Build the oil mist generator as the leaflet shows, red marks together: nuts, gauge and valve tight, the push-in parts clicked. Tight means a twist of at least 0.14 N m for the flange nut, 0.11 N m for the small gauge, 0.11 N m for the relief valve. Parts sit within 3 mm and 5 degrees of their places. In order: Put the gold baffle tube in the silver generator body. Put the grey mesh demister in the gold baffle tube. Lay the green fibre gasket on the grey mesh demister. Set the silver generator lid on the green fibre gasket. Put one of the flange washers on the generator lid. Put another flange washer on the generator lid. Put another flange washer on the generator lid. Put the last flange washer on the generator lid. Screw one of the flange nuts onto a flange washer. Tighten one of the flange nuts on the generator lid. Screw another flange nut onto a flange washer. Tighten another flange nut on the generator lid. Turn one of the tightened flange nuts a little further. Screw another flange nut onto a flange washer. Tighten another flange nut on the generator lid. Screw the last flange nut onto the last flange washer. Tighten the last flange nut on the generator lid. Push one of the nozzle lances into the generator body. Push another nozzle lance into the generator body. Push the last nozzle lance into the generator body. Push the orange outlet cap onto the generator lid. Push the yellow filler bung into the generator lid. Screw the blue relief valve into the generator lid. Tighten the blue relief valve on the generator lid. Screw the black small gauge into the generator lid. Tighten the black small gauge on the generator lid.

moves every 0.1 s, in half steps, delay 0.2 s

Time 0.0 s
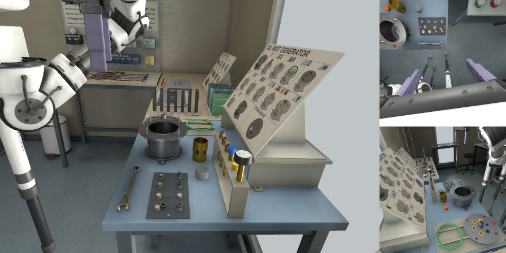C524 R464517344500600500528500404110e455497424

hold
R508508508
R519522523
R533540541
R544552556500500500460
R550560564500500500460e488558552
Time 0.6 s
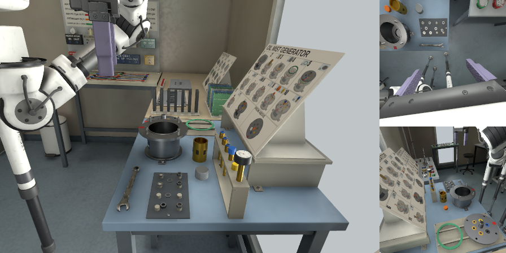C524 R466520347500600500528500404110e455499426

R554564566500500500460e466540555
R556566568e458532551
R556564568e452522546
R556564568500500498469e461530541
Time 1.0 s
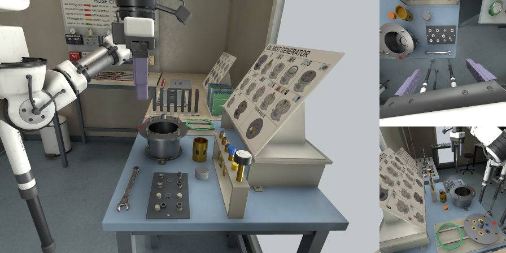C524 R477533360500600500528500404104e453510436

R554564568e461522533
R554566568e465520527
R554564568502500500500e475528525
R556564566e477520519
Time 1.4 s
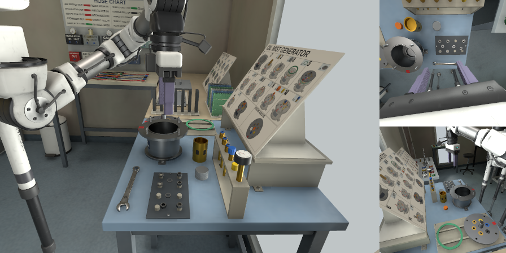C524 R488547375500600500528500404066e444516445

R556564568e475510515
R554564568e483522515
R554564568e496536514
R554564564
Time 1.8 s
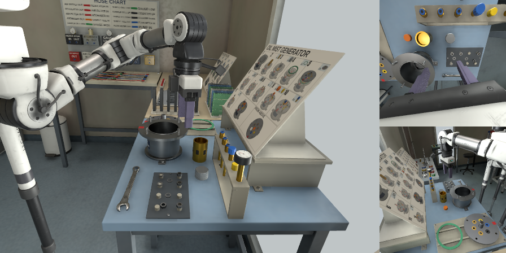C524 R500560389499600500527500404066e439520450

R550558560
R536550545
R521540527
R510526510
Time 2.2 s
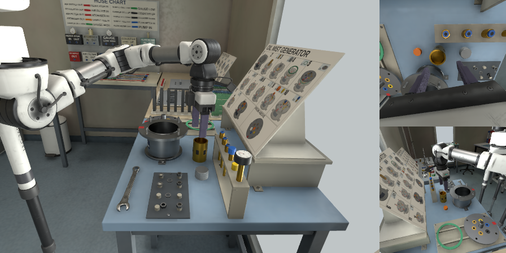C524 R510573402499600500528500404066e438528452

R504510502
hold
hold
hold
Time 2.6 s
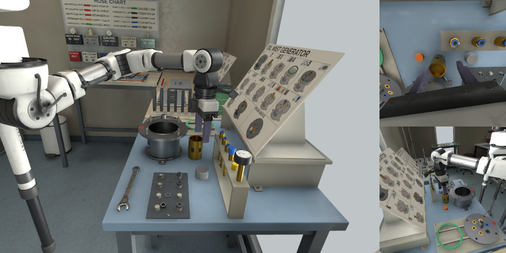C524 R512578405500600500528500404066e439531453

R500500500
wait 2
R498498504498500506500
R498494508496500512500
R496492514495500520500e512482490
R495488518493500526500e517468485
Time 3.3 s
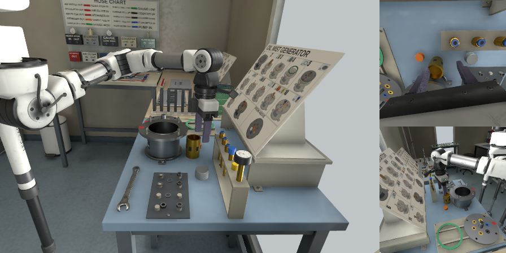C524 R512578405499600499528500404066e439531453

R493486520493500530500e523470481
R493486520491500530500e523474481
R495490516493500526500e521480483
R496494512495500518500e514482486
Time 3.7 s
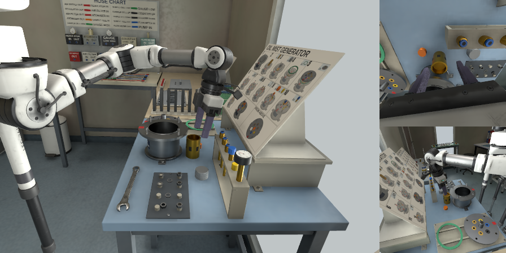C524 R511575408481598494528500404066e442526450

R494504506498500510500
R494512504
R496512502500500502500
hold
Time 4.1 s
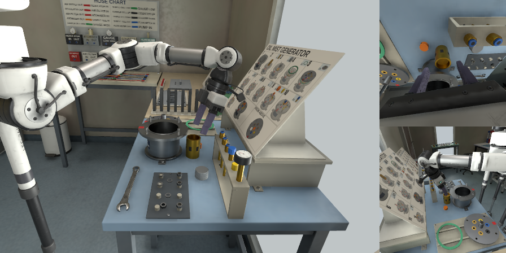C524 R510574411468594490528500404066e446523447

hold
hold
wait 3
R492520496
R484538493
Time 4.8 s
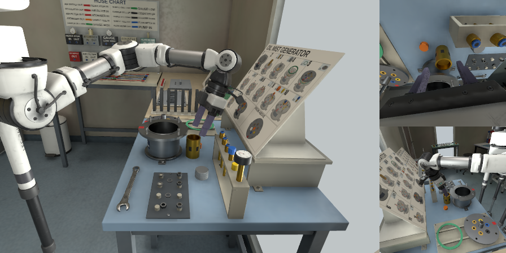C524 R510576411467594490528500404066e446524448

R484546493
R486538496
R492524498
hold
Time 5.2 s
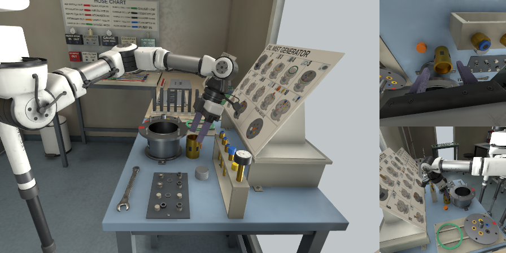C524 R507582410467594490528500404066e444527449

hold
R500500500500500500496
hold
hold
hold
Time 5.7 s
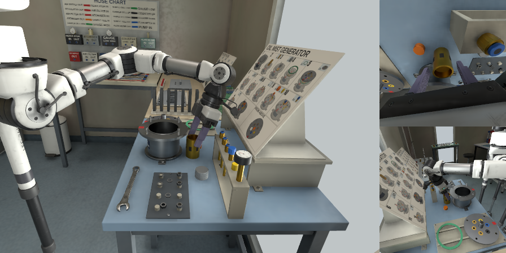C524 R506585410467594490528500404066e444528450

R500500500500500500496
hold
R500500500500500500496
hold
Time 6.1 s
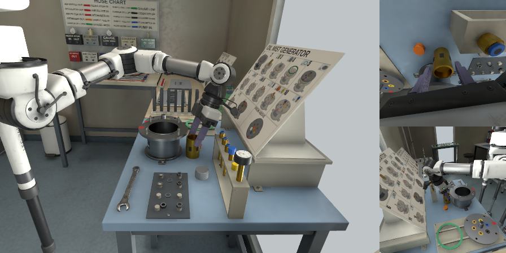C524 R506585410467594490528500404058e444528450

R500500500500500500496
hold
R500500500500500500496
hold
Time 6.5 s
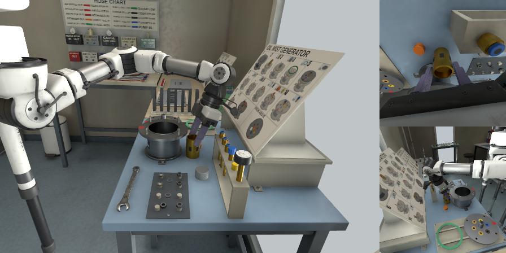C524 R506585410467594490528500404050e444528450

R500500500500500500496
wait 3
R500494500
R496490500
R478488499
R462486499
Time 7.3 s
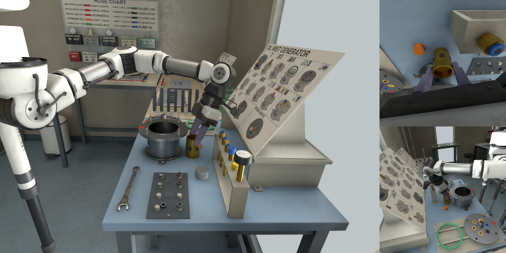C524 R506585410467594490528500404047e444528450

R458464499
R450436498e464460505
R440398502e462442499
R490488498502498498500 B500500500
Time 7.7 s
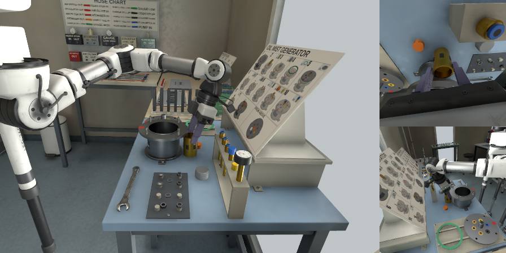C524 R504583409470595490525498403047e439527452

hold
hold
R488488500502498506500
hold
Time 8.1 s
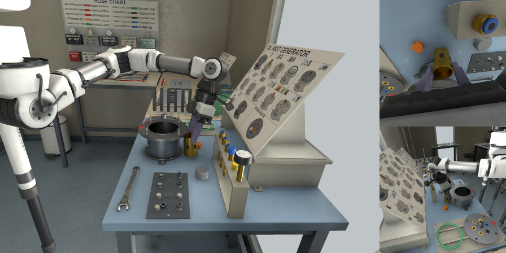C524 R504583409474596489523495403047e438528453

R490490500
R492490500
R494492500
hold
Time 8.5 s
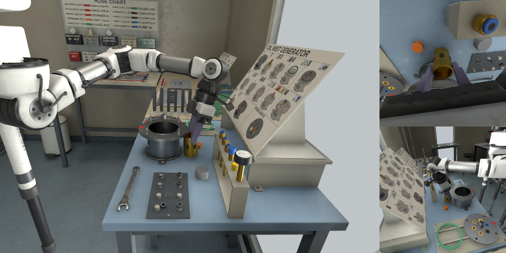C524 R504583409473596489523495403047e438528453

R496494500
R498496500
R500498500
hold
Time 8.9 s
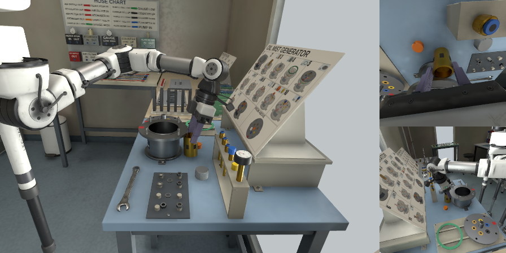C524 R504583409473596489524496403047e439528452

R502498498
R508500496
R516500495
R526500493
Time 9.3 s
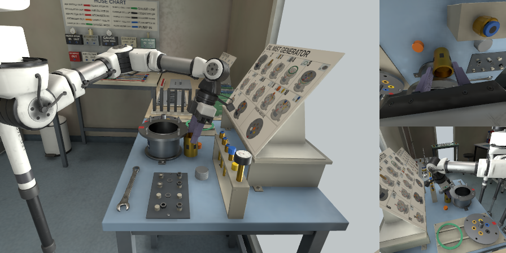C524 R504583409472595489524496403047e439528452

R532492493
R522462495
R510428498
R500404500502500500500
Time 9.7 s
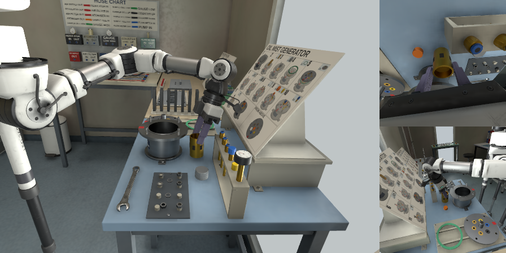C524 R510582408472595489524496403047e444528450

R492398502502500502500e497448484
R472408507502500504500e478450491
R450424512e456458504
R423452519500500504500e437472518
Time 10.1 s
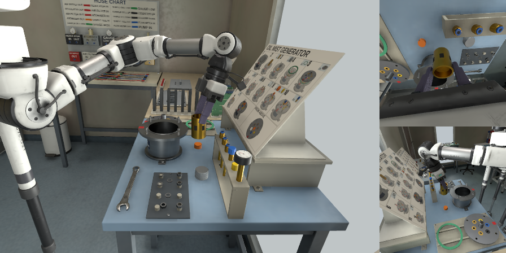C524 R509563408471595490524498403047e444520447

R407478523502502506500e423486527
R405498523e421496527
R417510519500500504500e427502523
R441532514500500504500
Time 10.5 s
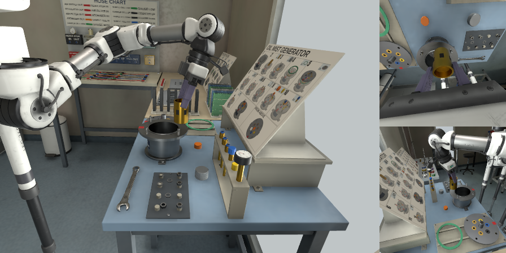C524 R492554412468595492524500403047e432514450

R468554509
R488574504
R498578502
R500566500e504526508
